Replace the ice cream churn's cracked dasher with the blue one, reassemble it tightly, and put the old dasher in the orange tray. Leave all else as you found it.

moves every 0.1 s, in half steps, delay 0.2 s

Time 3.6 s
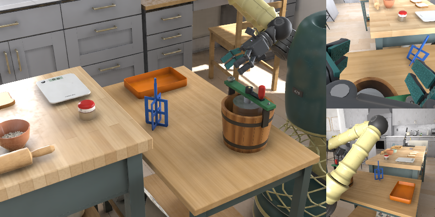C530 R556671620420548464475527593112e546610742

hold
R505498498505496498500
R513498497515490496500
R515498496522486495500
R513498495527482495500
R511500496530478495500
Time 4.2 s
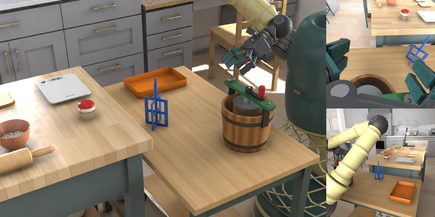C530 R558671620424554464468516593112e546610742

R510498498530476495460
R511498496528476494460
R511498496526476493460
R511498496526476493460
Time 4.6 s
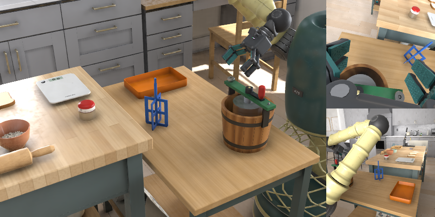C530 R560670619431563465454499589098e546611744

R510498498526474493473
R510498498524472492500
R510498498523472494500
R510500498521472493500e485518499
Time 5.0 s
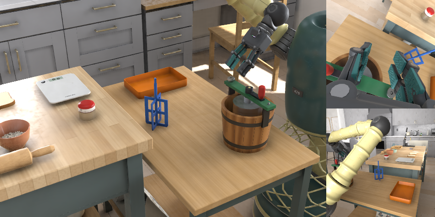C530 R563670619442574466437486576046e544613746

R511498496521472493500e480522499
R509498496521470493500
R511498496519470494500
R511496496517470493500
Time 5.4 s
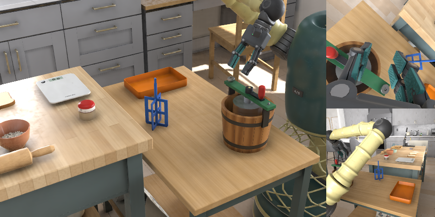C530 R565670618455583467419477555046e540617746

R510498498517468493500
R510498498515468492500
R511498496515468492500
R513498497515466492500
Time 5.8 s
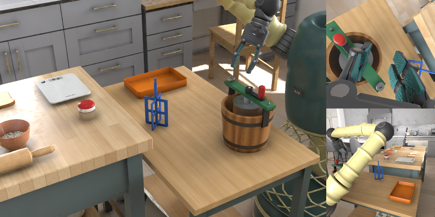C530 R567669618467589468408477531046e537621746

R511498496513466493500
R511500496511466492500e478530491
R511498496511466492500e477532488
R511500496509466491500
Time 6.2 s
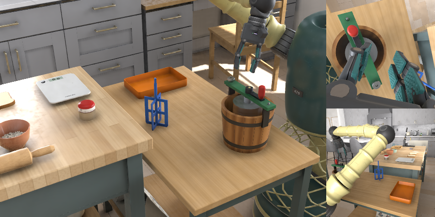C530 R569669617478593470402479507046e533626744

R513498497509466491500
R510498498507466490500
R511500496504464491500
R511502496504464491500
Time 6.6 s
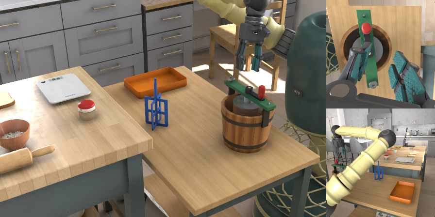C530 R572668617492596472403486480046e529632742

R511500496504464491500
R511500496503464490500
R513502497501464489500
R510504498499466488500
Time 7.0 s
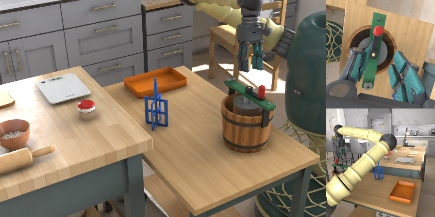C530 R574669616506597475412493453046e525639739

R511506496498466490500e478544485
R510508498498468490500
R507512499497472492500
R505510498498482495500
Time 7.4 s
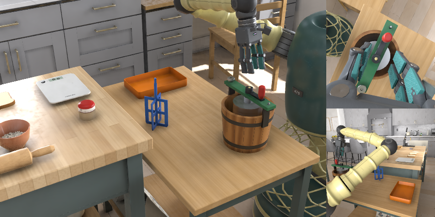C530 R576670616521595478428499430046e520648736

R503504499
hold
hold
R500514500500508500500
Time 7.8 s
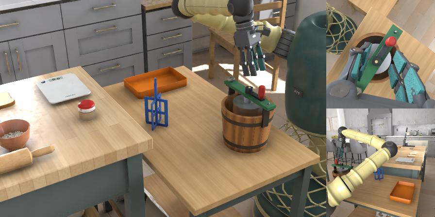C530 R577671616524595478432500427046e519651735

R498528499500516500500
R497532501500524500500
R497532501500530500500
R497534501500530500500
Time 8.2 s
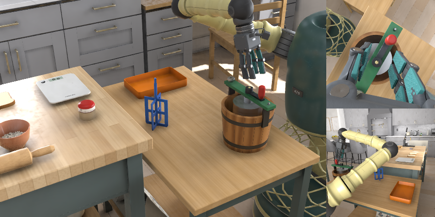C530 R576677616521595475422500437046e519651737

R497538501500526500500
R498540499500516500500
R500540500500506500500
R500534500
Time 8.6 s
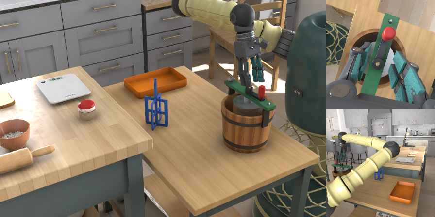C530 R576685616516595472413500450046e519650740

R502524501
hold
R501502498
R500500500499500502472
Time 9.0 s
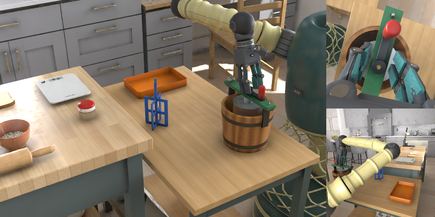C530 R576690616516595472413500450046e518653741

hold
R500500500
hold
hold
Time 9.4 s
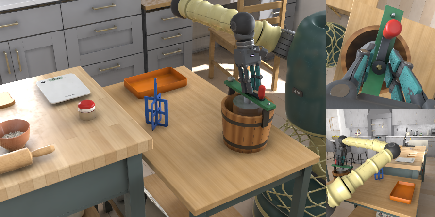C530 R576690616516595472413500450027e518652741

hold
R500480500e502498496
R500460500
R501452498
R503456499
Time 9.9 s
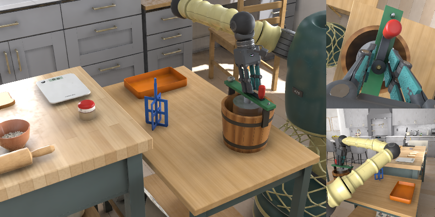C530 R576687616516595472413500450027e519651741

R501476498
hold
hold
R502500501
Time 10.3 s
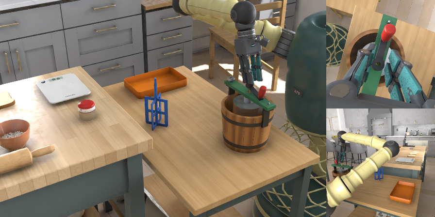C530 R576680616516595472413500450027e520649740

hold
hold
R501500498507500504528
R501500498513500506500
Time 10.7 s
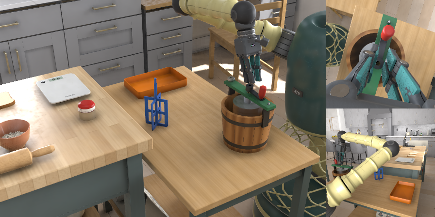C530 R576680616516595472413500450018e520649740

R504500496514500507500
R502502496514500507500
R501516498
R500532500
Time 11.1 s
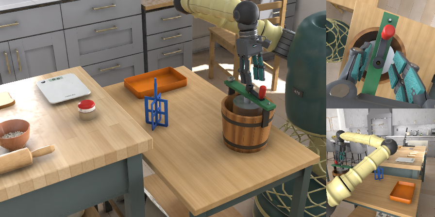C530 R576680615512597480413500450046e522644735

R499532502
R500524500
R503514499
R500508500
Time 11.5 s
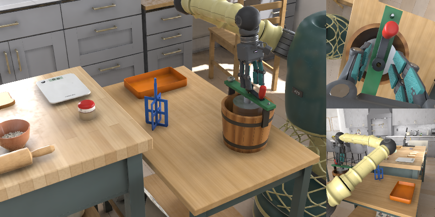C530 R576686615511598482413500450046e521646734

hold
hold
R503500499499500502472
hold
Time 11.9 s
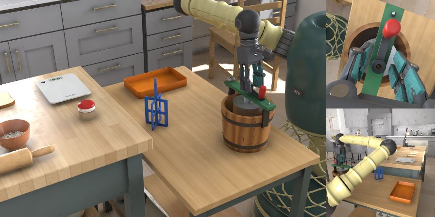C530 R576687615511598482413500450046e521646734

hold
hold
hold
hold
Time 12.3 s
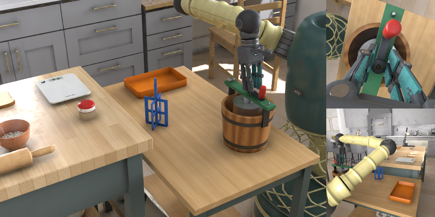C530 R576687615510598482413500450027e521646734

R500498500496500496500
R499498502488500492500
R498498504486500493500
R498496504486500493500e487528527
R500492500
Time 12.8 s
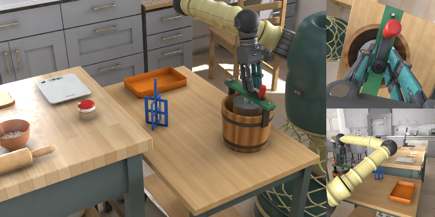C530 R576687616514596476413500450027e520649738

R500488500
R503480499
R503476499
R500474500
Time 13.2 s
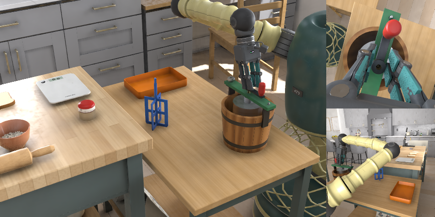C530 R576685616516595472413500450027e519651740

R500474500
hold
R501494498
hold
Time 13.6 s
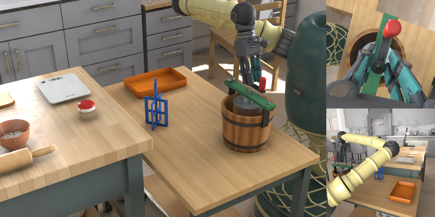C530 R576680616516595472413500450027e520648740

hold
R496482504498502499500
R485468508500506500500
R463470520503514499500
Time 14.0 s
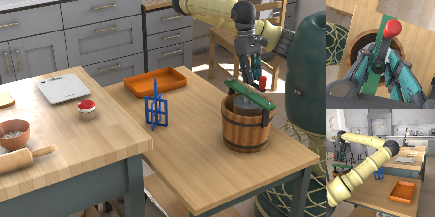C530 R575678616516595472413500451027e520648741

R443486530504522500500
R430506537504528500500
R430522537505534503500e499510551
R434532534505536503500
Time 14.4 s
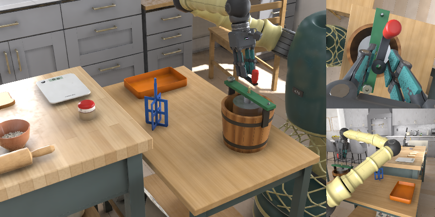C530 R566675621513595472408501462027e521647750

R435540532504536502500
R437546531504536502500
R442550531504536502500
R446554529503534504500
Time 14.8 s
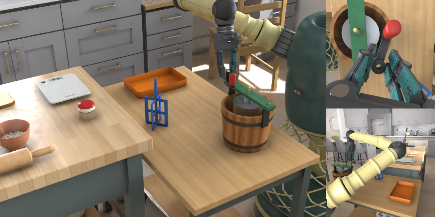C530 R549684629504596473400501491027e521650760

R447556530501536503500
R451560527499536502500e498524535
R454562526499536502500e497528530
R455566522499536502500
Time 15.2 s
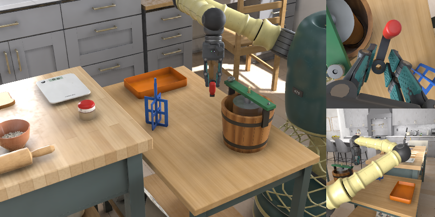C530 R537697636495596474402500519027e521654768

R461568521498536504500
R466572519498534504500
R470572516496534503500
R472576515496536503500e494530513
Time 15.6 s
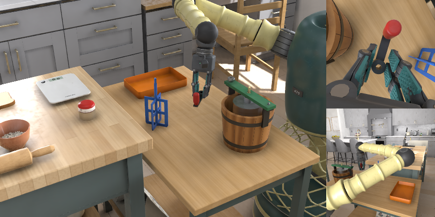C530 R529710640488596475409499542027e520659774

R478578513496534503500
R485584508496530503500
R490582506495524502500
R494570504496514503500
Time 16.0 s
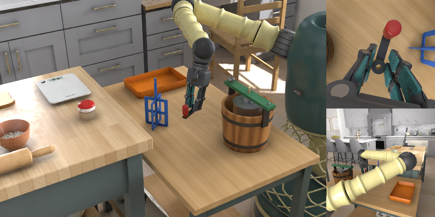C530 R523728643481595477423500564027e518665775

R499554502499506502500
R503536499e492522498
R503524499500500500519
R500512500
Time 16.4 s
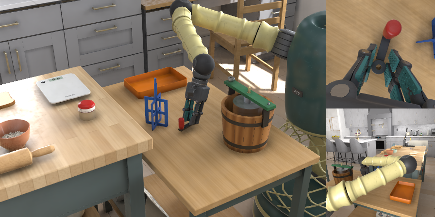C530 R522742644477595477429500571027e517671774

R500504500
hold
hold
hold
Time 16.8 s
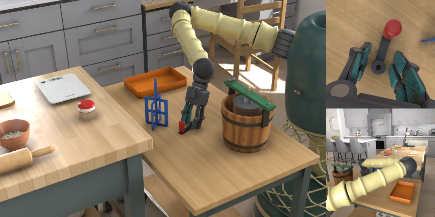C530 R522744644477595477429500571046e516672774

R501478498
R501454498500502500496
R504428500499508497500
R509410500502514492500
R519404498504522488506e511454492
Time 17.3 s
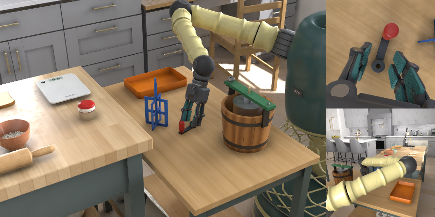C530 R522738644477595477430501572046e518667775

R527406495503530486500e511454483
R533410496505534485500e511452479
R539410497506534483500
R547414496505534485500
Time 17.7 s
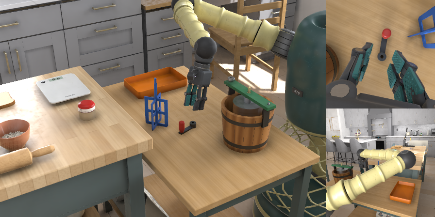C530 R528715643483597483448506585042e520657772

R551418496507534486500
R555420496507534486500
R558422495507534486500e519450471
R563426495508534488500e520450470
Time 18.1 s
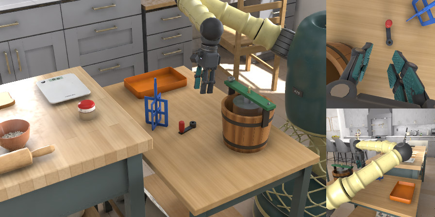C530 R539696643491599490472507596042e524645767

R565432494510534489500e522448469
R570440494510530489500e524450470
R567452495506524492500e523456476
R551478496504516496500e513472482
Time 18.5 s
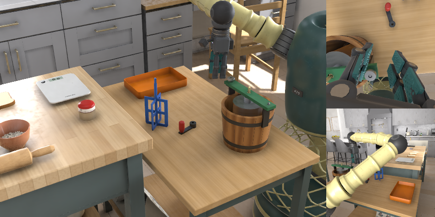C530 R553681642498600498497502600042e529634761

R532500498
R513508497502502496500
hold
hold
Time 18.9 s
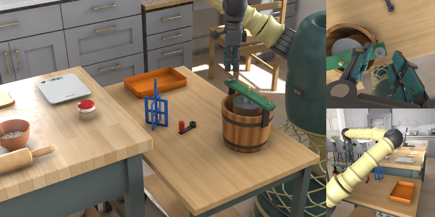C530 R561679642499600500504500600042e531630758

R502500501
R502502501
R501518498
R501534498
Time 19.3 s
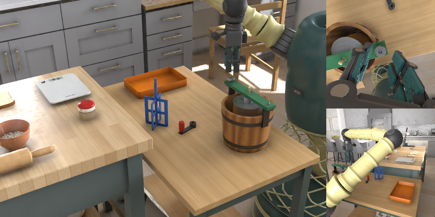C530 R561679642501600500505500600042e531630758

R503544499
R503544499
R500536500
R500526500
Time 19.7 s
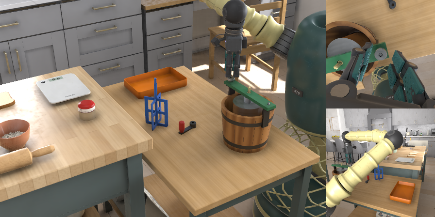C530 R561688642500600500505500600042e530633757

R502512501
hold
R501500498
R501500498500500500473
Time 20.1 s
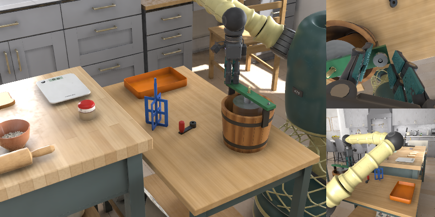C530 R561691642500600500505500600042e529634758

hold
hold
hold
hold
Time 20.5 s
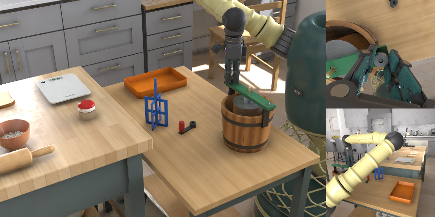C530 R561692641500600500505500600024e529634757

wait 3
R500500500500456500500e485524495
R500500500500412500500
R500500500500398500500e474544489
R501500498500398500500
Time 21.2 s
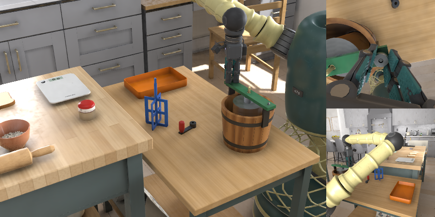C530 R561692642500600500482500598024e526638757

R501500498498396499500e476546490
R501500498498396499500
R501500498498396499500e479544488
R501498498499396497500
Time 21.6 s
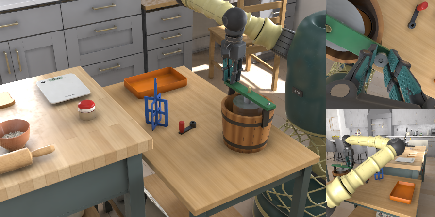C530 R561692642500600500413500549024e521647754

R501498498499398497500e482544487
R504498497498396499500
R504498497498396499500e483542485
R504498497499396497500
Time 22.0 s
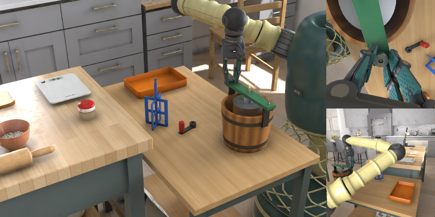C530 R561692642500600500401500483024e517656752

R502498496499396497500e486542484
R502498496498396499500
R504498497498396499500e487542482
R504498497498396499500
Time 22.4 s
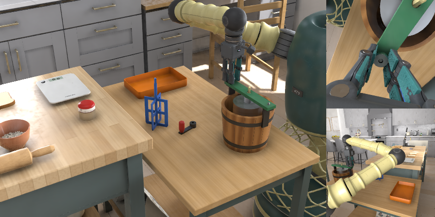C530 R561692642500600500451500413024e514665748

R503498499498396499500e489542481
R503498499499396497500
R501498498499398497500
R503498499500396500500e492540476
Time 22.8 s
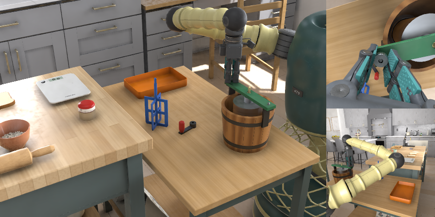C530 R561692642500600500527500404024e512673744

R503498499500396500500
R501498498498398499500
R501498498498398499500e495540479
R501498498501396498500
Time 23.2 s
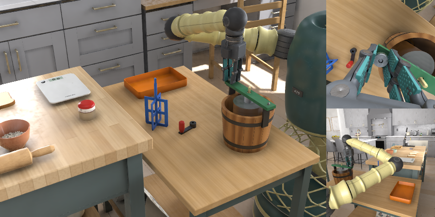C530 R561692642500600500582500442024e510681740

R501498498501396498500
R501498498498406499514
R500498500498442499513e499510497
R500498500501480498500
